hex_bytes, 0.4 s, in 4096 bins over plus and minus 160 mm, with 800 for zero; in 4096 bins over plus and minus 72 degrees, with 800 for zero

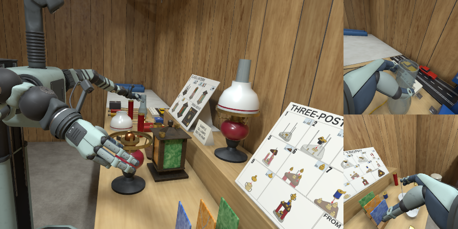R -80 202 427, 74 57 35, 44 -2 -90, 81, tips 12 -10 103, 20 89 104, 5 90 105, -8 34 55. L -200 359 1772, 85 53 -4, -5 0 -100, 45, tips 13 -10 105, 20 -67 106, 6 -67 106, -9 -34 55. Base. Camera 502, 2 25 97, 100 -8 0

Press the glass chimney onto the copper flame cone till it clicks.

800800800800800800000800800800800800800800800800800800800800800800800800800A6080C7517E77F48637F480185C7E88008007F2800800800
